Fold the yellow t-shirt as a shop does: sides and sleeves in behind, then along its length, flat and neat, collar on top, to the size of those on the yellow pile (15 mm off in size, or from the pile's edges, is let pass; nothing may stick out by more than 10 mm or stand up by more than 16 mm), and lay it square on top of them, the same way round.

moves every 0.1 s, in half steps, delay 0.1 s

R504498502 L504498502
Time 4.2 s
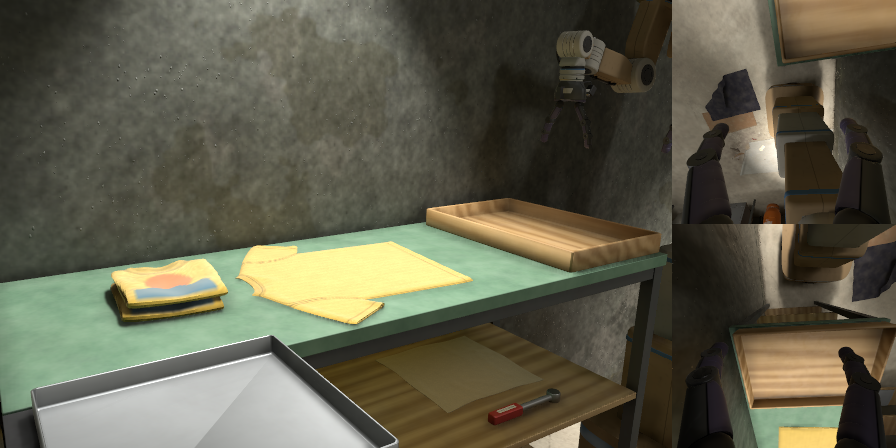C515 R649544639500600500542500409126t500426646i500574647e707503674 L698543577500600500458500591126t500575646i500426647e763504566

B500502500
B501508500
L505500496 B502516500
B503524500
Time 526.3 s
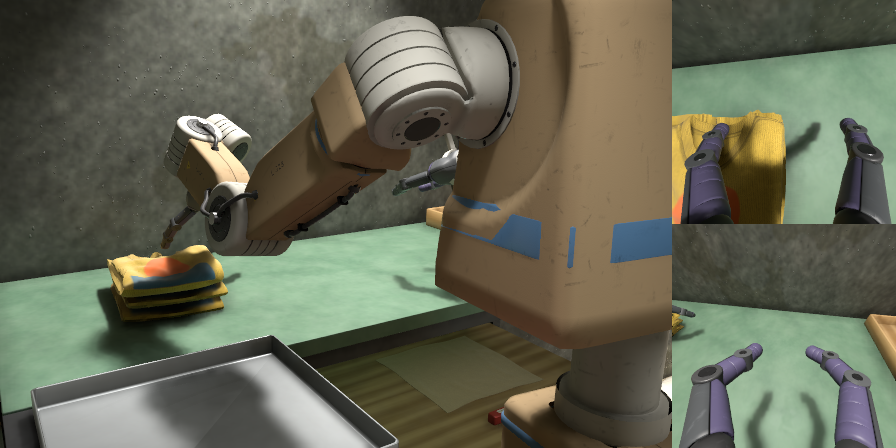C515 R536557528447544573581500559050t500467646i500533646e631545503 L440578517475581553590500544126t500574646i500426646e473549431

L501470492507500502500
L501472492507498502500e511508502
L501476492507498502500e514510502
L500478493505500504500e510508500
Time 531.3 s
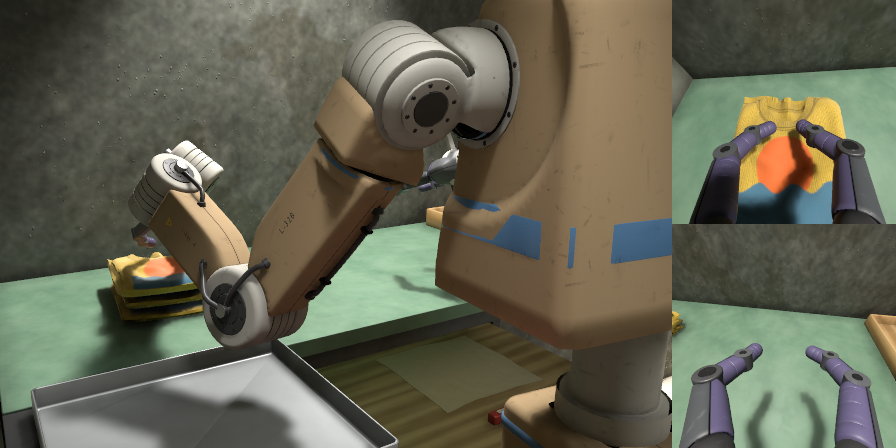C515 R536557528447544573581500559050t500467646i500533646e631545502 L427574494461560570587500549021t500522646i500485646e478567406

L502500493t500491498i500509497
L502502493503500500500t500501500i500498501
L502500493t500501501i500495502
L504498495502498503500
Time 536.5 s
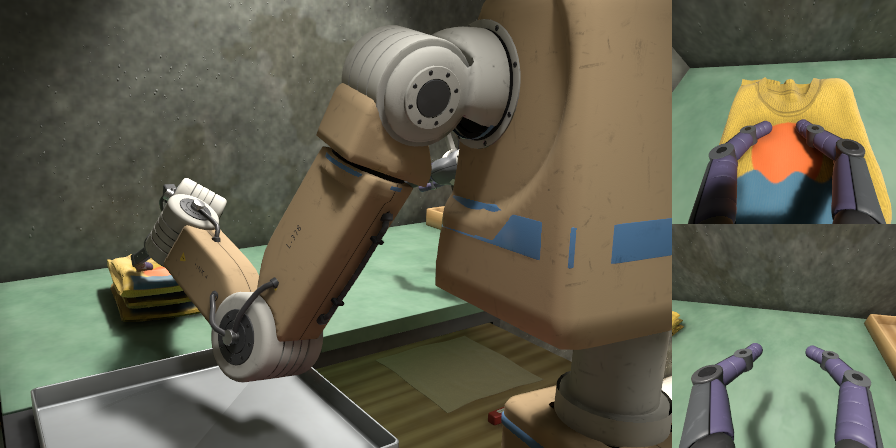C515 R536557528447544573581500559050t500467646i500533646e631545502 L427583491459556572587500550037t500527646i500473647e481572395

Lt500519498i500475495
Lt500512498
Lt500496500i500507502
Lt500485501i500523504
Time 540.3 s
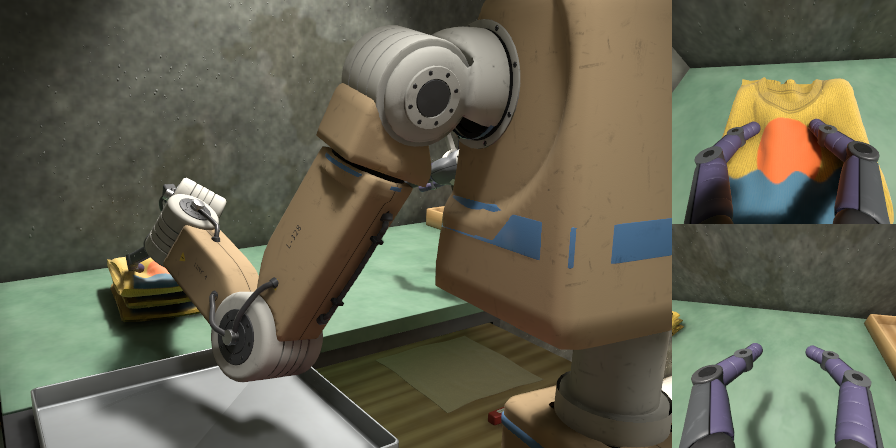C515 R536557528447544573581500559050t500467646i500533646e631545502 L427583491459556572587500550057t500538646i500464646e481572395

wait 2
Lt500504499i500495500
Lt500505499
Lt500505499
Lt500504500
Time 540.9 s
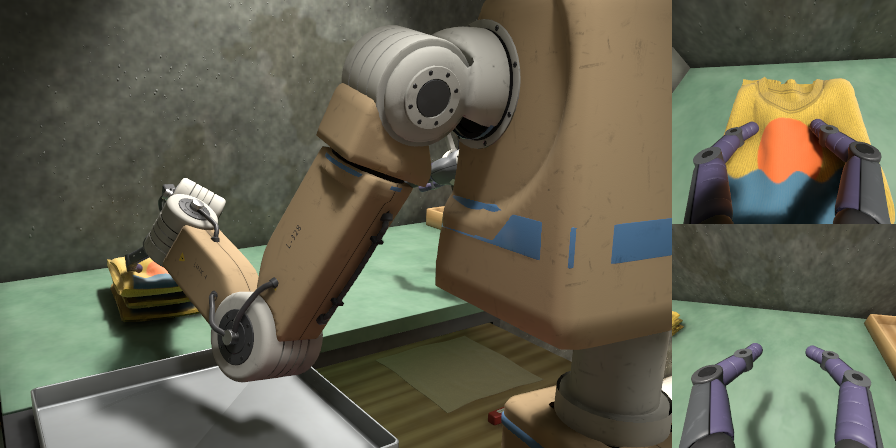C515 R536557528447544573581500559050t500467646i500533646e631545502 L427583491459556572587500550062t500540646i500461646e481572395

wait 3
Lt500500501
hold
Lt500499500
hold
hold
R503490498e498498497 L502488499t500499500e514498512
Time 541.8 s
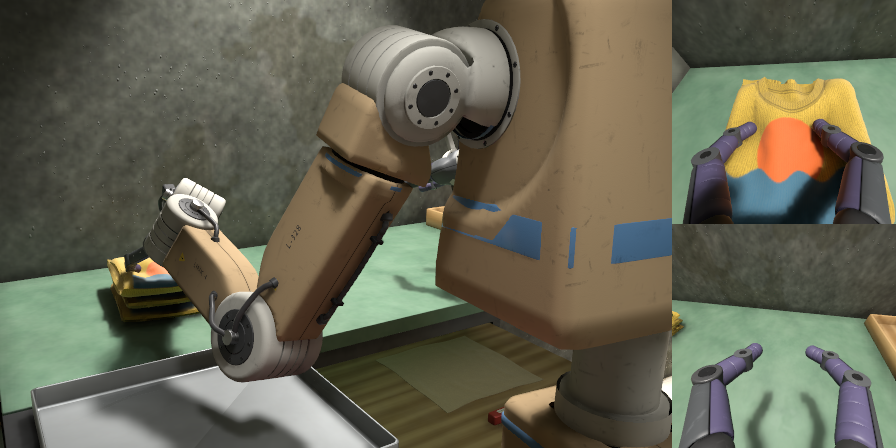C515 R536557528447544573581500559050t500467646i500533646e631545502 L427583491459556572587500550065t500542646i500460646e481572395

R503474498e495484494 L502472499e532488526
R503458498e491470491 L503456500501500502500e540474535
R502448499e490464490 L502446499e538464539
R502448499e490464490 L503446498e533462538
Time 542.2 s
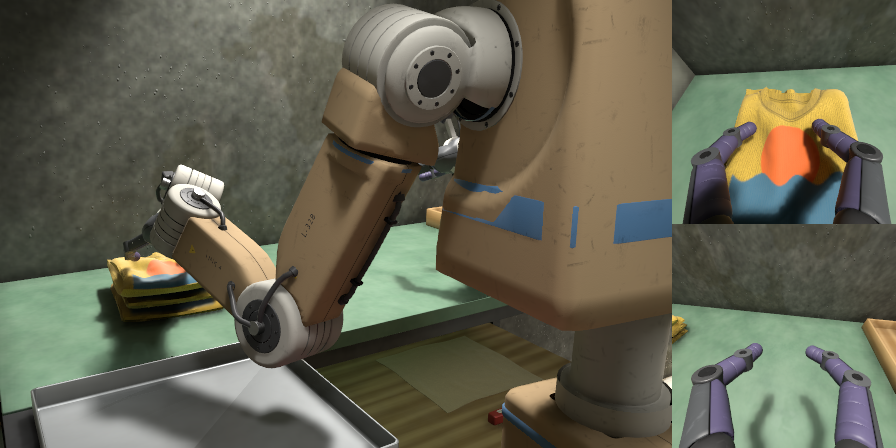C515 R536550528447544572581500559050t500467646i500533646e630541502 L427577491459556572587500550065t500541646i500460646e487569400

R502450499e491464491 L502448499e529458533
R503456498e490466490 L502456499e528458529
R503464498e492468489 L503464498e530460525
Re491482487 L503478498e530470520
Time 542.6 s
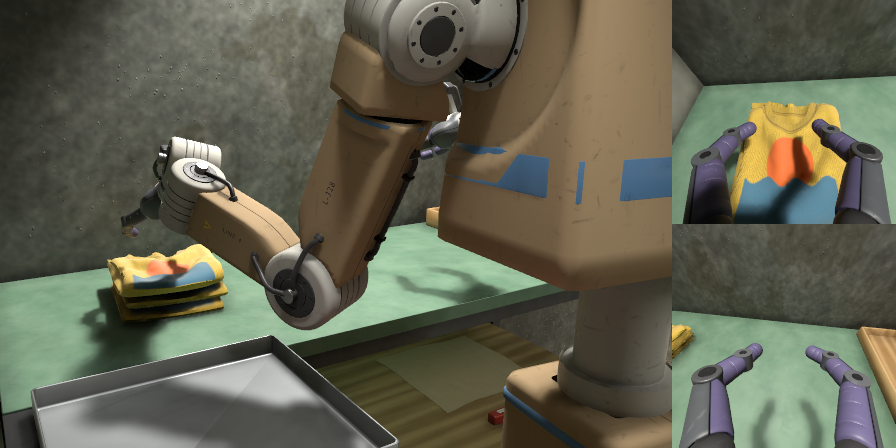C515 R536540528447544572581500559050t500467646i500533646e628533500 L427567491459556572587500550065t500541646i500460646e494560408

Le518486514
R503498498
hold
hold
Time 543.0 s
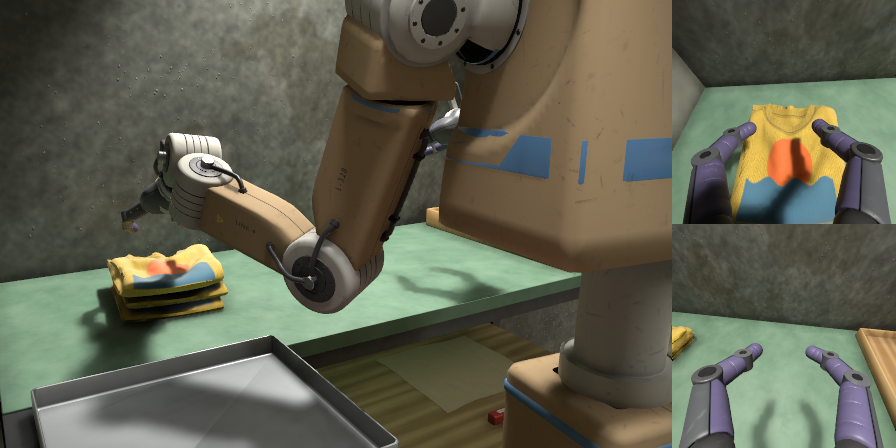C515 R536540528447544573581500559050t500467646i500533646e627530499 L427566491459556572587500550065t500541646i500460646e499556411

L500494497t500502500i500498501
L499496496t500514500i500486501
L498496494t500526500i500474500
L495496494t500527501i500471500
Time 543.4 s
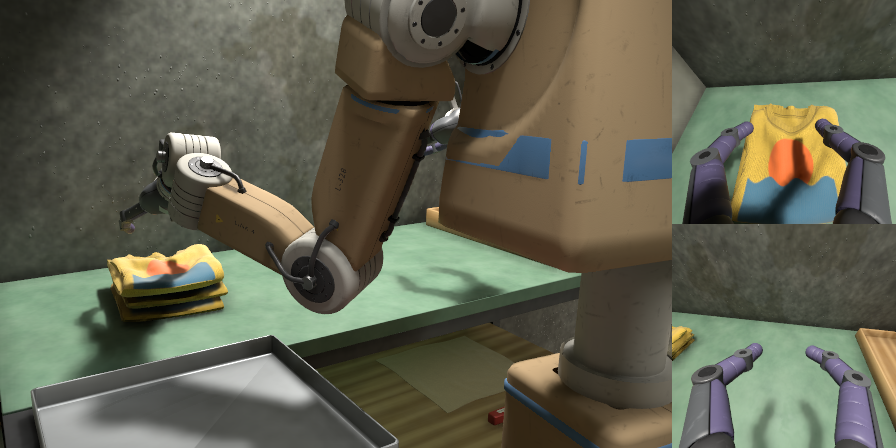C515 R536540528447544573581500559050t500467646i500533646e627530499 L426566491458556572587500550081t500549646i500452647e499556411

L494496495500498500500t500517500i500479499
L492496493t500507500
L491496491t500506499
L491496491t500504499
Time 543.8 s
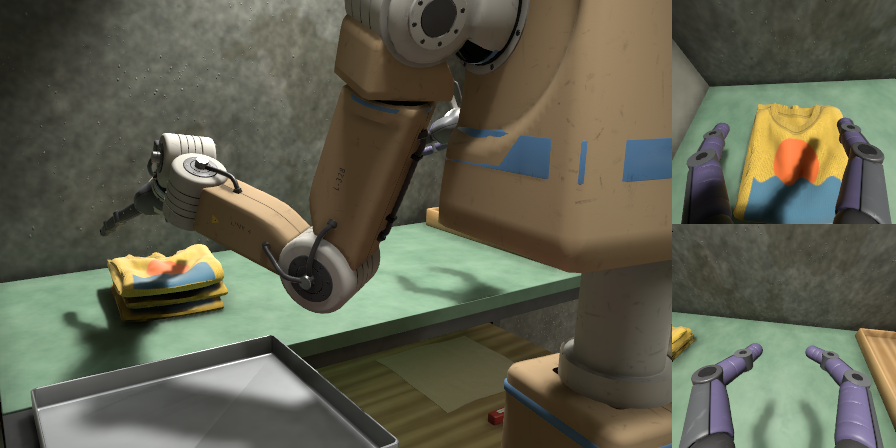C515 R536540528447544573581500559050t500467646i500533646e627530499 L424566489458556571586500551126t500572647i500426647e498556411

L490498490500498500500t500501499
L490498490
L487498489
L487496489500498500500
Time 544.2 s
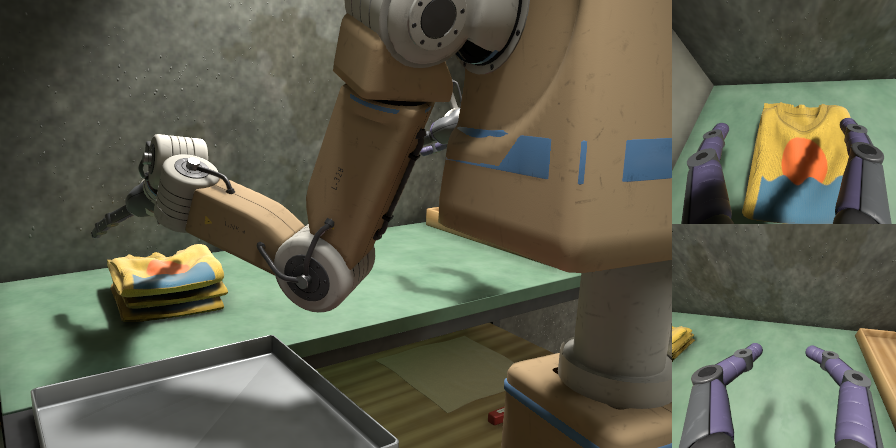C515 R536540528447544573581500559050t500467646i500533646e627530499 L422566488457556571586500551126t500574646i500426647e497556411

L487496489
L487496489
L489496491
L490496490500498500500
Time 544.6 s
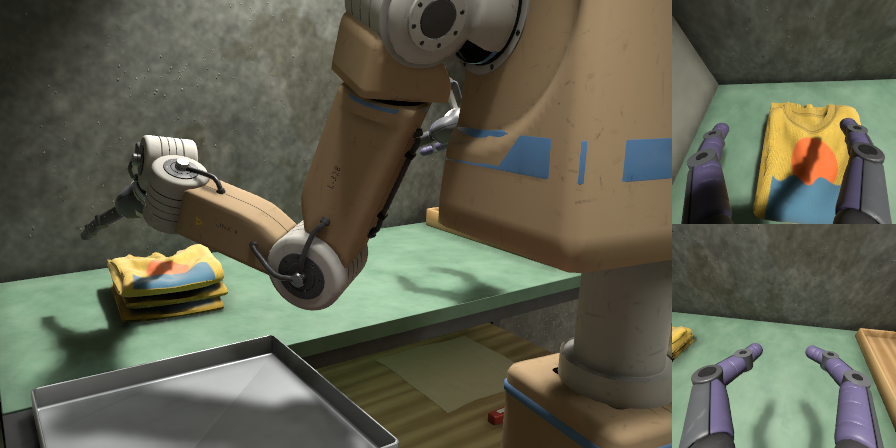C515 R536539528447544573581500559050t500467646i500533646e627530499 L418566486457556571585500552126t500574646i500426647e495555411

L491498491
L491498491
L492496493
L495496494500498500500
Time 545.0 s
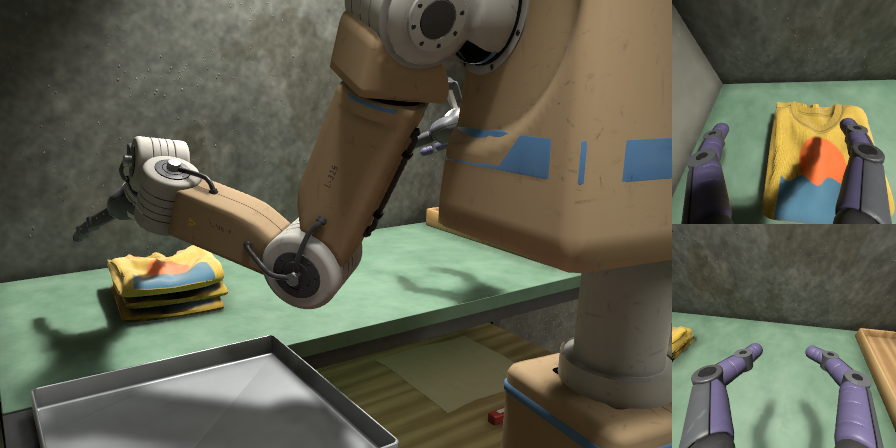C515 R536539528447544573581500559050t500467646i500533646e627530499 L416567484456556570585500553126t500574646i500426647e493555411

L498496494
hold
hold
L502496499
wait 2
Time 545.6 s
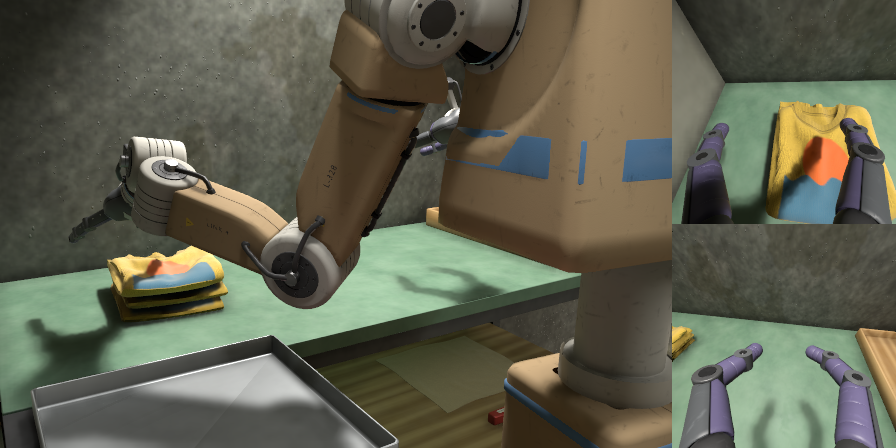C515 R536539528447544573581500559050t500467646i500533646e627530499 L415567484456556570584500554126t500574646i500426647e493555410

L502498499504502502500
L499500498506504505500
L496504498508504504500
L493506498508502504500
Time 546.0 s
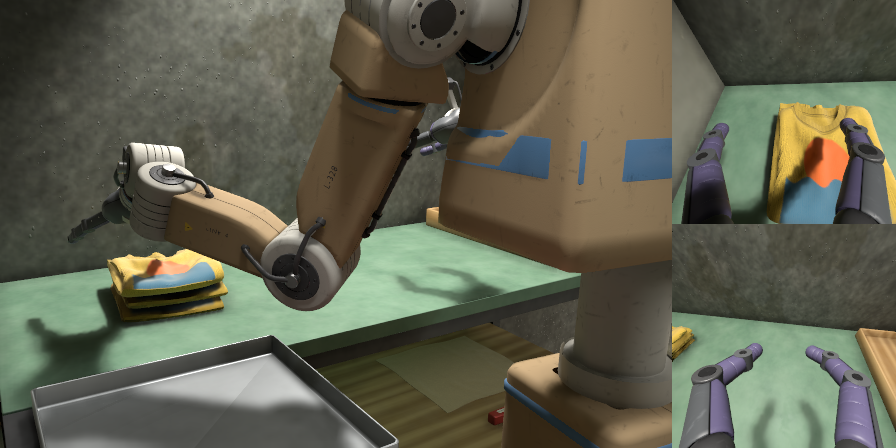C515 R536540528447544573581500559050t500467646i500533646e627530499 L414567484456553572585500552126t500574646i500426647e493555410

L492508499509502506500
L490510500509504506500
L489514498509504506500
L489514498509504506500
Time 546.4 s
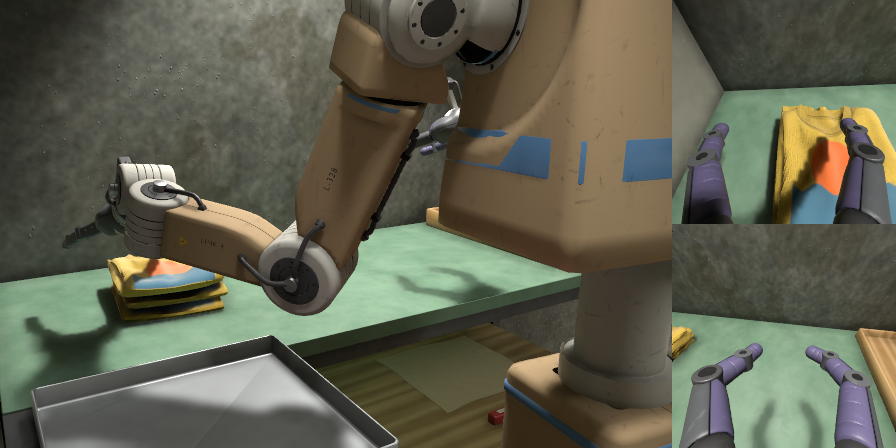C515 R536539528447544573581500559050t500467646i500533646e627530499 L412570484456547577587500550126t500574646i500426647e492556408

L490514497508504504500
L493514498508504504500
L494514499509502506500
L497512500508502504500
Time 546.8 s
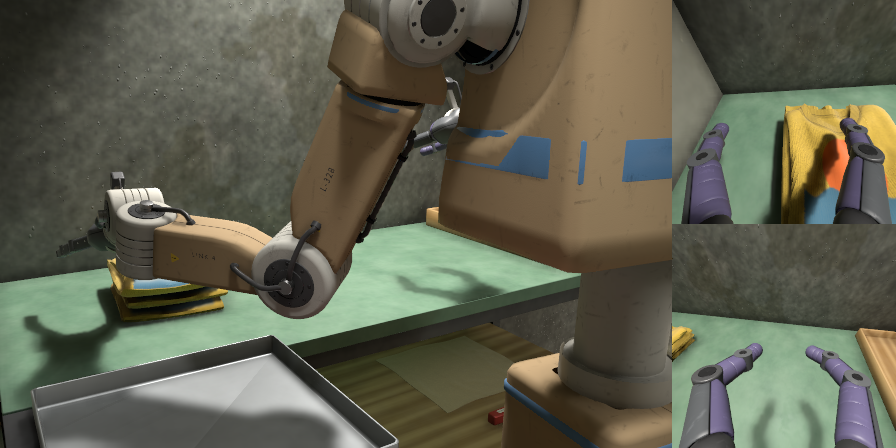C515 R536539528447544573581500559050t500467646i500533646e627530499 L409574484457541581588500547126t500574646i500426647e491556405

L499512498504502502500
L502514499
L502514499
L502514499
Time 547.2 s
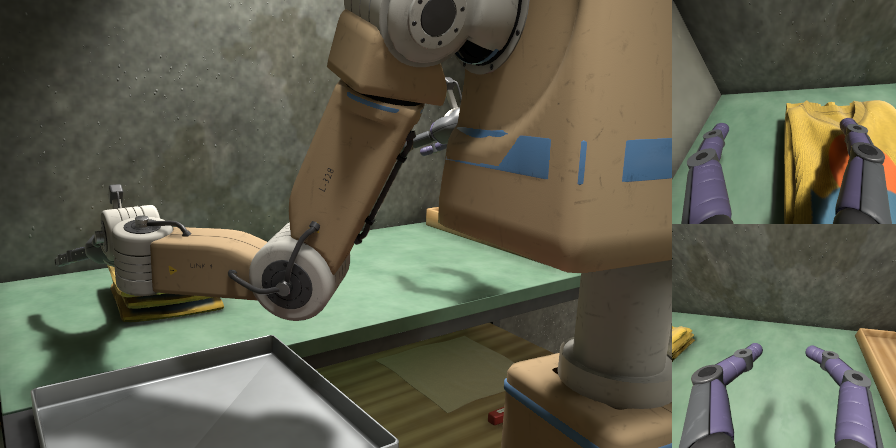C515 R536539528447544573581500559050t500467646i500533646e627530499 L408578484457538582588500547126t500574646i500426647e490556404

L502514499
L503512498
L503508498
L502504499
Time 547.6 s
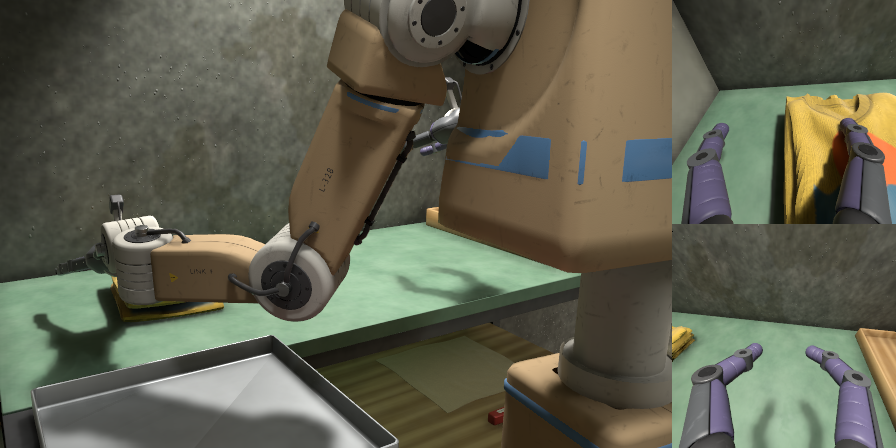C515 R536540528447544573581500559050t500467646i500533646e627530499 L408581484457538582588500547126t500574646i500426647e490556404

hold
hold
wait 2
L504498499
L504500499
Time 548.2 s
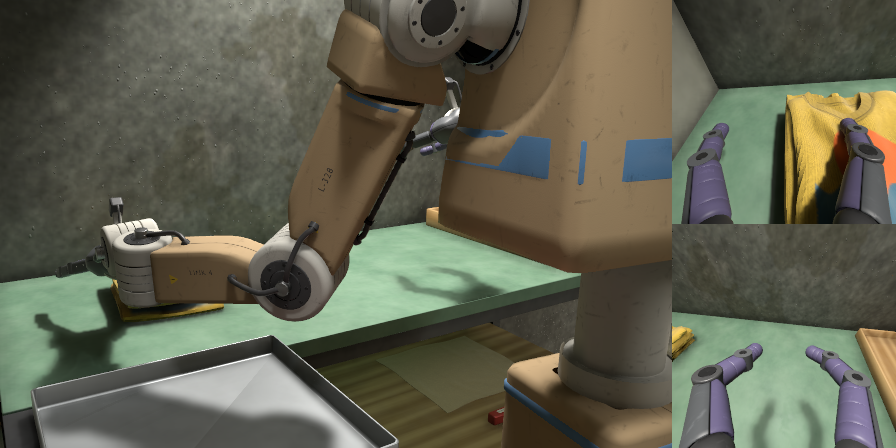C515 R536539528447544573581500559050t500467646i500533646e627530499 L408582484457538582588500547126t500574646i500426647e490556404

L502502499
L502502499
L502500499
L503500498
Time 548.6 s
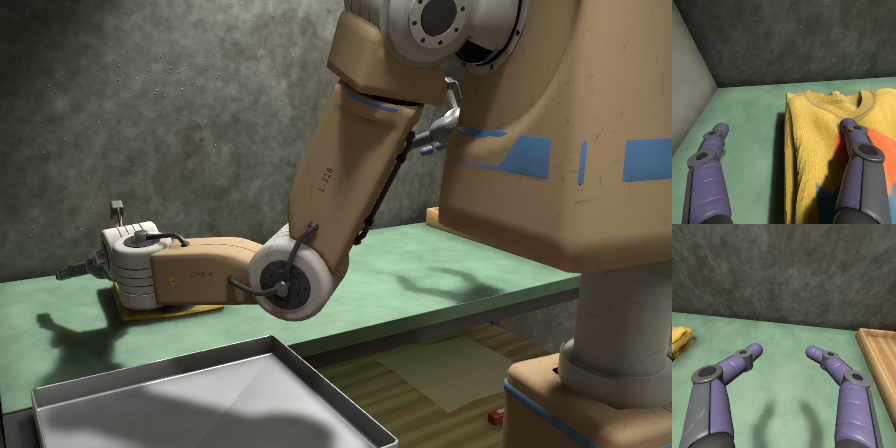C515 R536539528447544573581500559050t500467646i500533646e627530499 L408583484457538582588500547126t500574646i500426647e490556404

L502500499
L502502499
L502500499
L503502498
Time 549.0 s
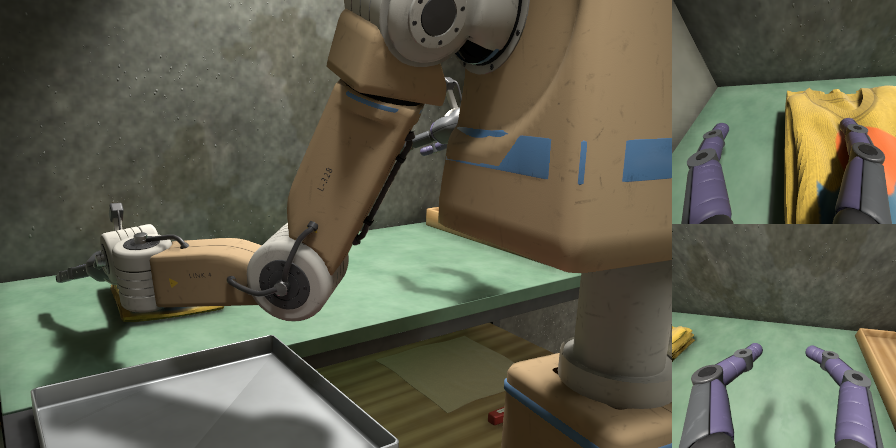C515 R536539528447544573581500559050t500467646i500533646e627530499 L408584484457538582588500547126t500574646i500426647e490556404

L503502498
L502502499
hold
Lt500500501
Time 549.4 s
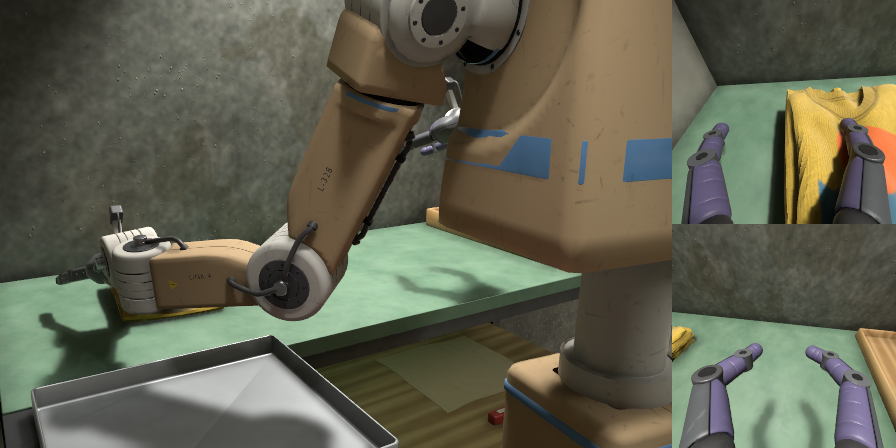C515 R536539528447544573581500559050t500467646i500533646e627530499 L408585484457537582588499547126t500575646i500426647e489556404

L502496499
hold
hold
L504498499
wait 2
L504486499500500503500
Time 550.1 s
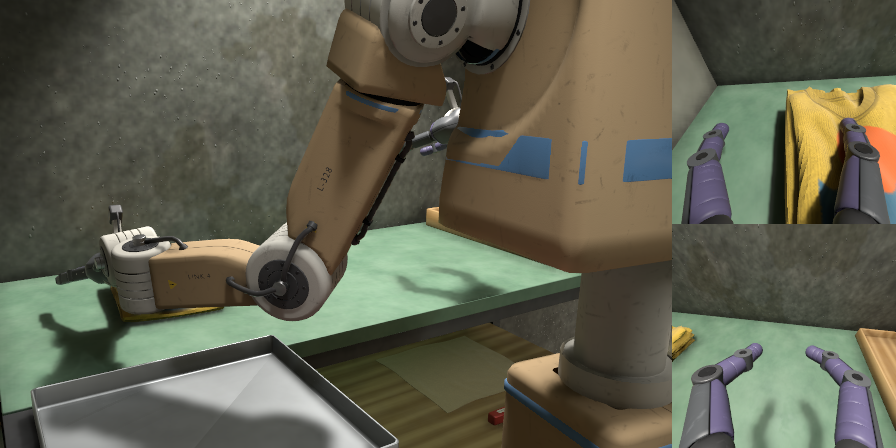C515 R536539528447544573581500559050t500467646i500533646e627530499 L408585484457538582588499547126t500575646i500426647e489556404

L505476496t500499500
L506472495500498503500
L509472491
L511478485t500501499
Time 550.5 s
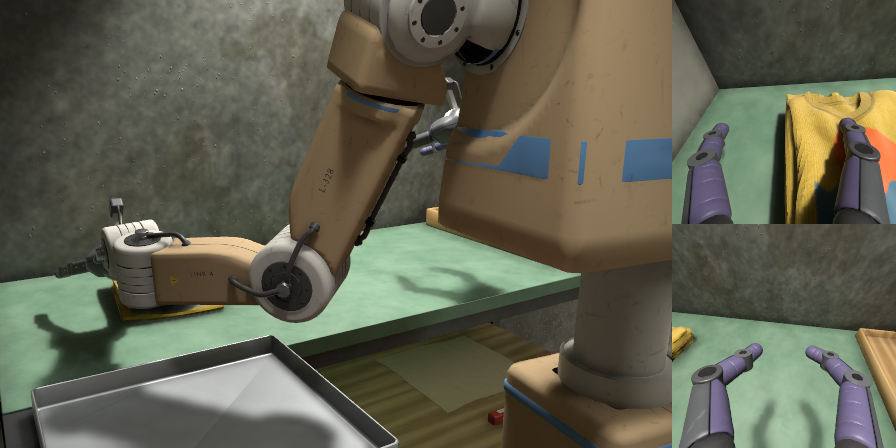C515 R536540528447544573581500559050t500467646i500533646e627530499 L408581483456537582588500547126t500574647i500426647e491556404

L515490477
L517496473
L517498475
L511502482
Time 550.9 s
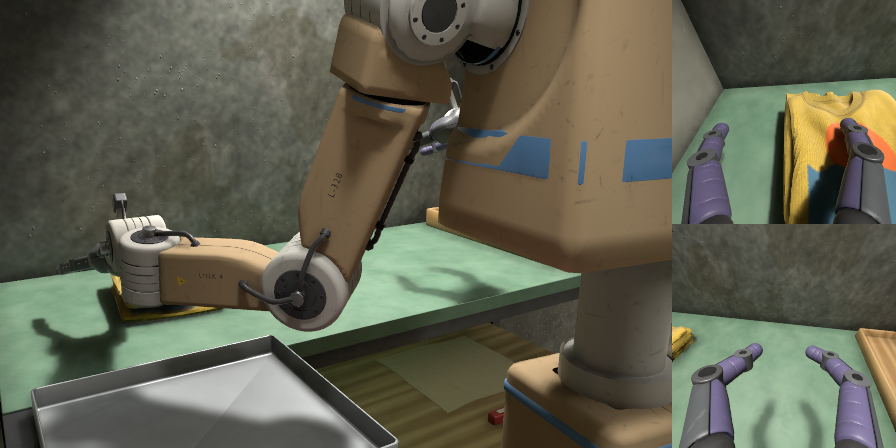C515 R536539528447544573581500559050t500467646i500533646e627530499 L411579479456537582588501547126t500575646i500426647e494558401

L507506490
L504510495
L505510496
L503504498
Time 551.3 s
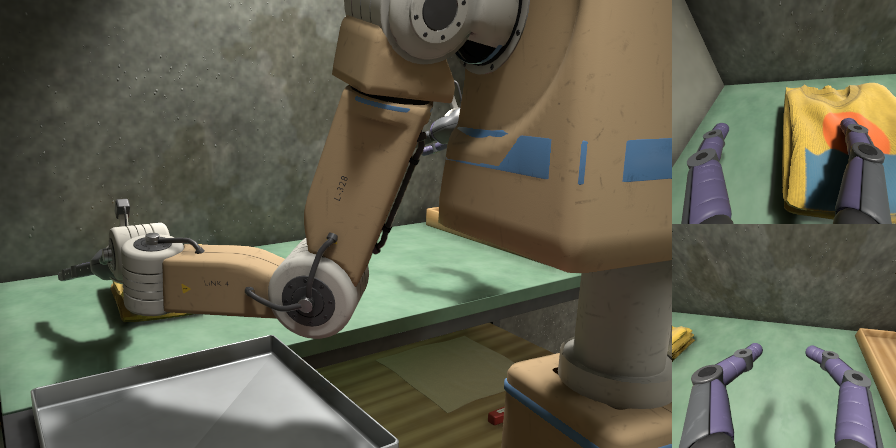C515 R536539528447544573581500559050t500467646i500533646e627530499 L412581477456537582588501547126t500575646i500426647e495559399

hold
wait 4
L503498498
L503500498
L502502499
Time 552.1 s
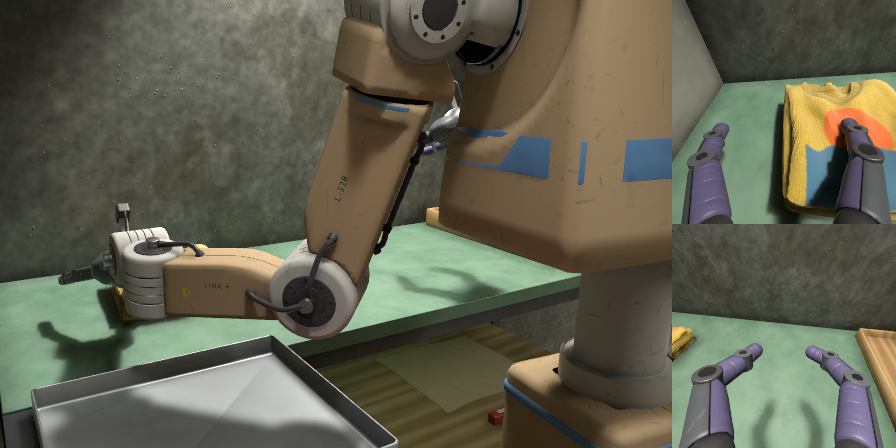C515 R536539528447544573581500559050t500467646i500533646e627530499 L412582477456537582588501547126t500575646i500426647e495559399

L502502499
L502502499
hold
L502500499
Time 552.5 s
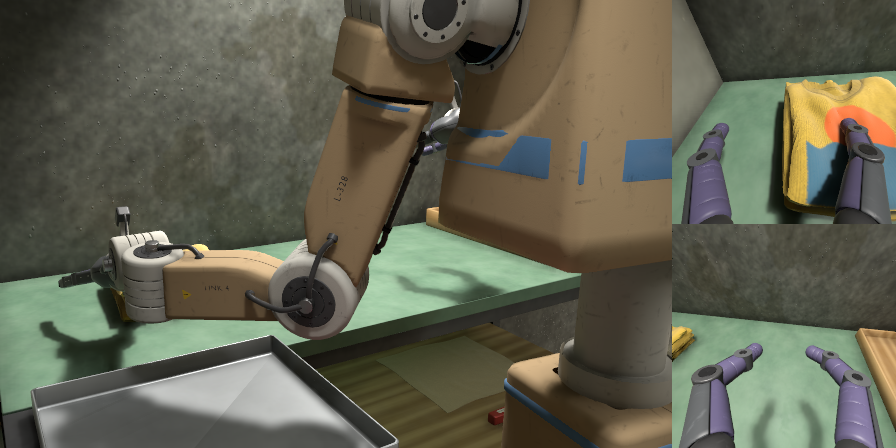C515 R536539528447544573581500559050t500467646i500533646e627530499 L412584476456537582588501547126t500575646i500426647e495559399

L502502499
L502502499t500499501
L502502499
L502502499
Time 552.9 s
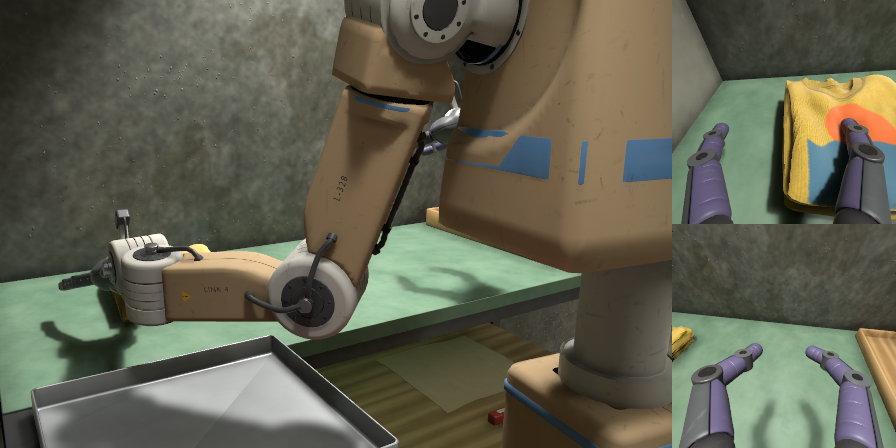C515 R536539528447544573581500559050t500467646i500533646e627530499 L412585476456537582588500547126t500575646i500426647e495559399

L503502498
L503496500
L503496500
hold
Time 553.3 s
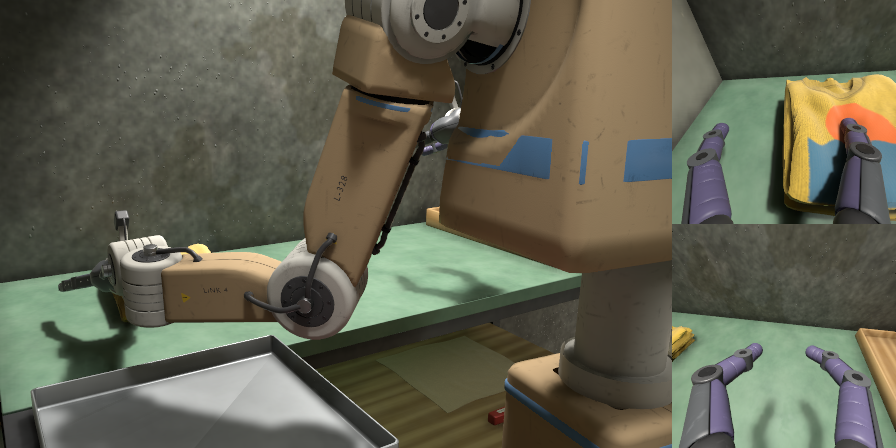C515 R536539528447544573581500559050t500467646i500533646e627530499 L412585476456537582588500547126t500575646i500426647e495559399

hold
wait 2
L503488498
L503478498
L502470499498500501500t500499500
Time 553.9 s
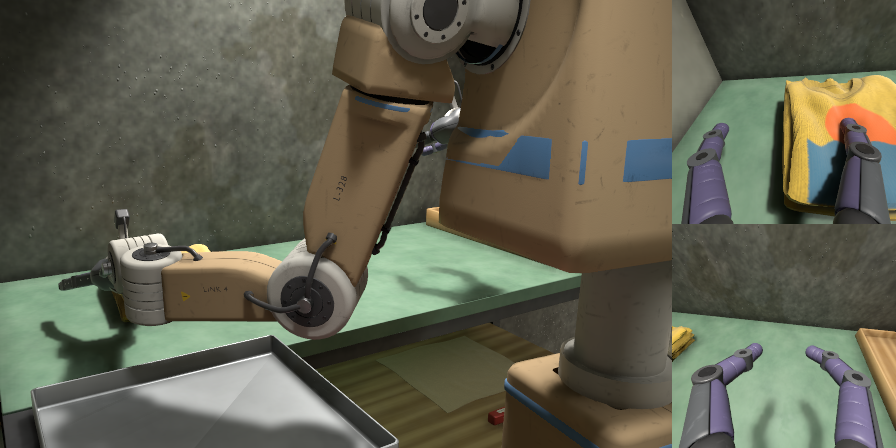C515 R536539528447544573581500559050t500467646i500533646e627530499 L412584476456537582588500547126t500575646i500426647e495559399

L503464500
L507466502497500500500
L512470506493500498500t500501500
L519472513493500498500
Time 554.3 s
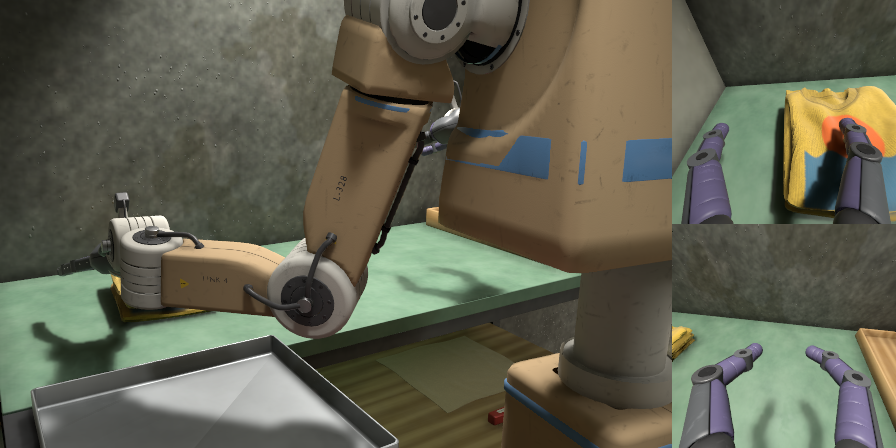C515 R536539528447544573581500559050t500467646i500533646e627530499 L413578477456538581588501547126t500574646i500426647e495559399

L527472517493500498500
L534472522493502498500
L535472524494500495500
L536474526494500495500
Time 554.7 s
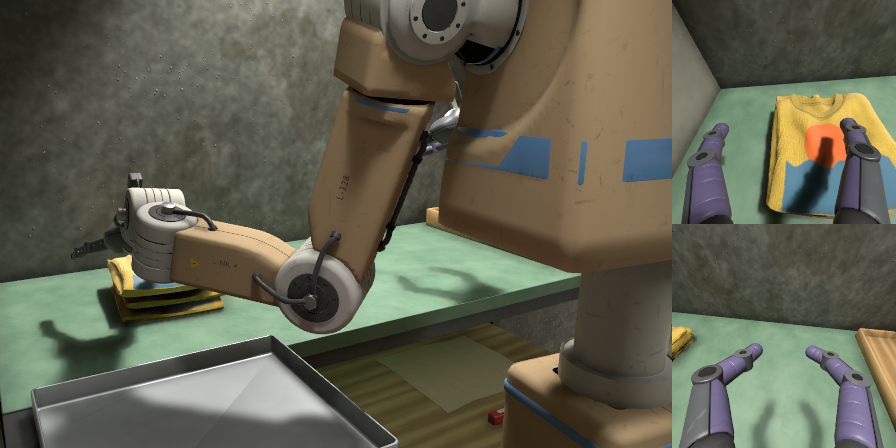C515 R536539528447544573581500559050t500467646i500533646e627530499 L418573480457544579588501547126t500575646i500426647e497558402

L536476526493500498500
L535478524493500498500
L531482519493500498500
L522488513493500498500
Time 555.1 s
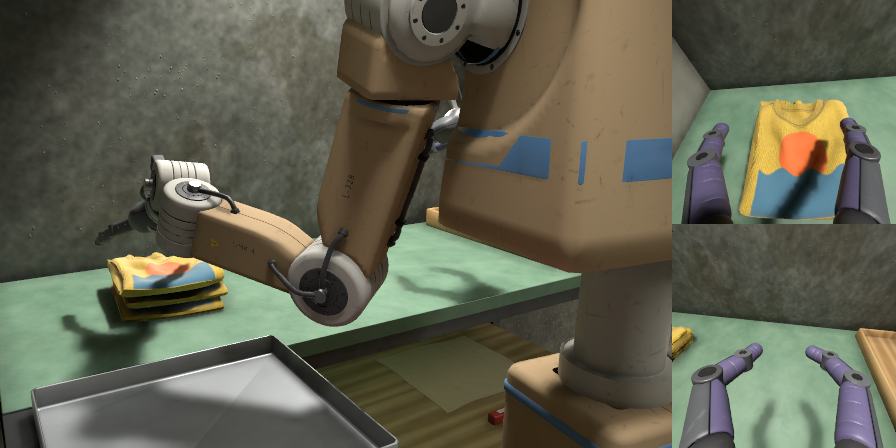C515 R536540528447544573581500559050t500467646i500533646e627530499 L425569486458549577588501547126t500575646i500426647e501558407

L514490509495500496500
L507492502496500498500
L504494499
hold
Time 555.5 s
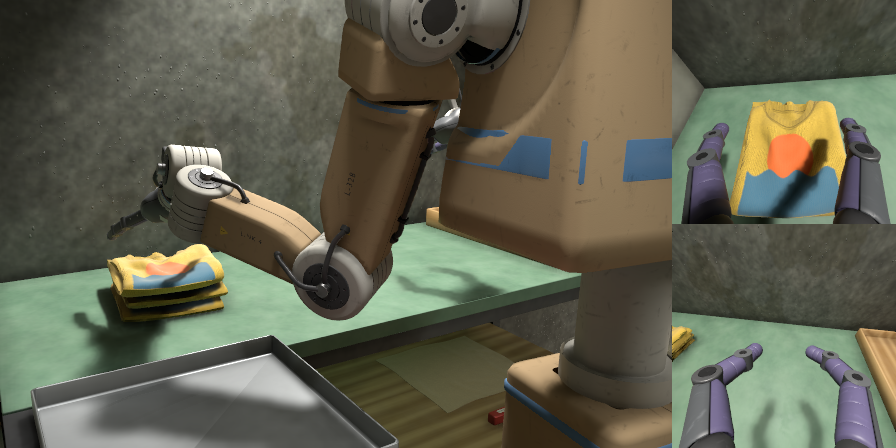C515 R536539528447544573581500559050t500467646i500533646e627530499 L428567488459553574588501547126t500575646i500426647e502558409

hold
L507496500
L514496502502500499500
L522494503
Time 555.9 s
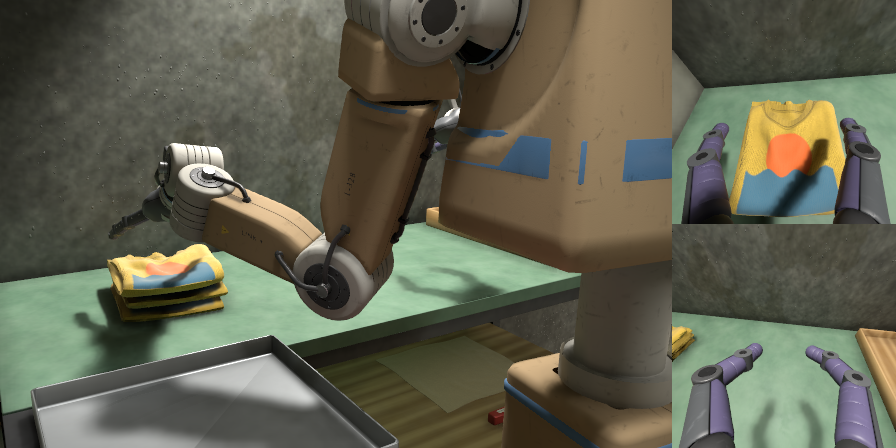C515 R536539528447544573581500559050t500467646i500533646e627530499 L429567489459553574588501547126t500575646i500426647e502558409

L531494505503498500500
L535494507
L538494507503498500500
L538496507504498502500
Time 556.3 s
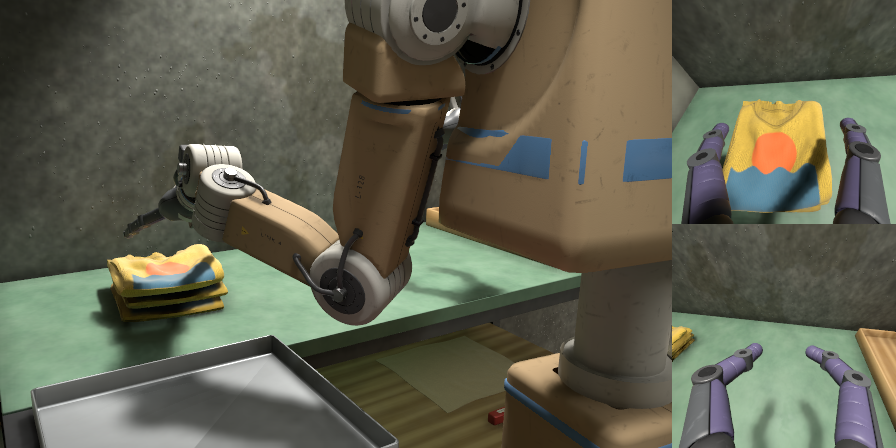C515 R536539528447544573581500559050t500467646i500533646e627530499 L435567490459552575588500548126t500575646i500426647e507559408

L532496506504498502500
L524496505503498500500
L517494503
L510496500
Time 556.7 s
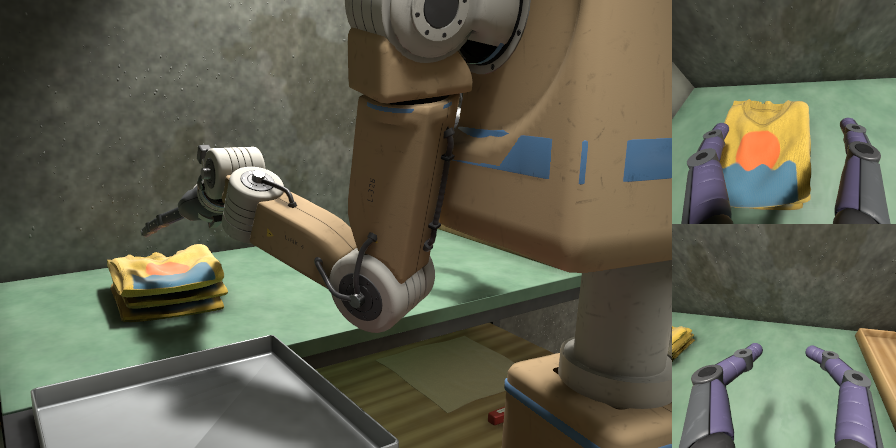C515 R536539528447544573581500559050t500467646i500533646e627530499 L441566492457550575587500549126t500575646i500426647e512560406

hold
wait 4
L499496498
hold
hold
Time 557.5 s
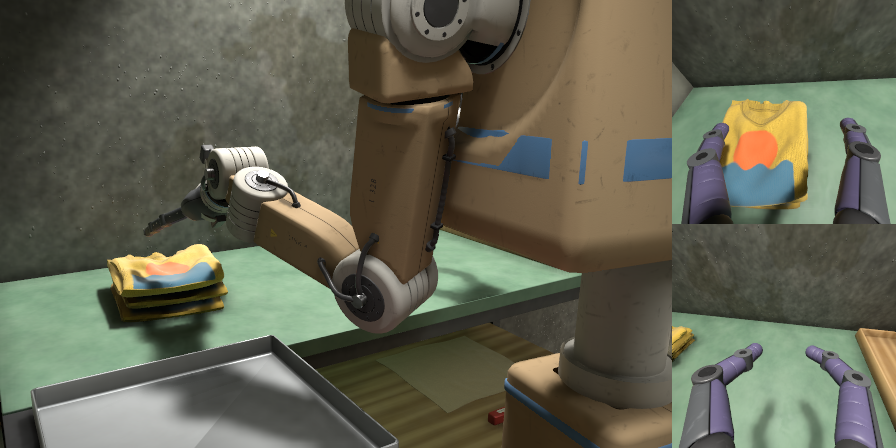C515 R536539528447544573581500559050t500467646i500533646e627530499 L441566492457550575587500549126t500575646i500426647e513560406

hold
L499500496501500502500t500490500i500510500
L496504491504500502500t500496501i500506502
L489506485505502504500t500498499i500503499
L484510482505502504500t500498499i500503499
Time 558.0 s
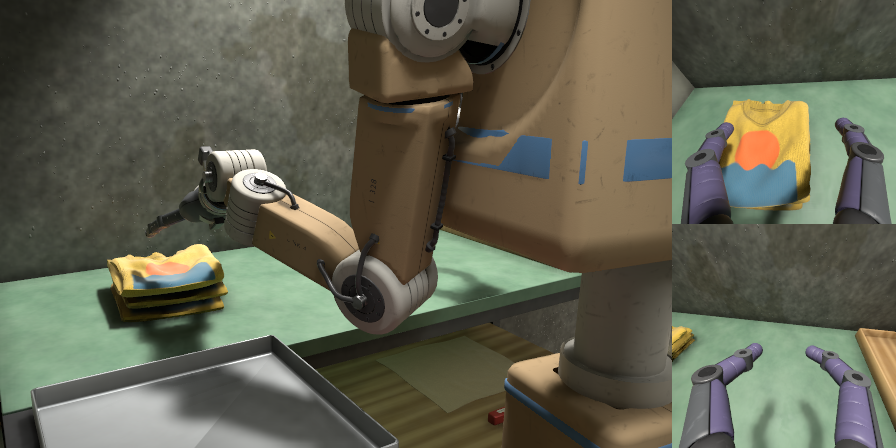C515 R536539528447544573581500559050t500467646i500533646e627530499 L440567491457549576587500549119t500568647i500433647e513560405

L480514480504500502500t500497499i500502499
L480518480504500502500t500496500i500503500
L479518478505502504500t500498501i500505501
L483518480505502504500t500493502i500513502
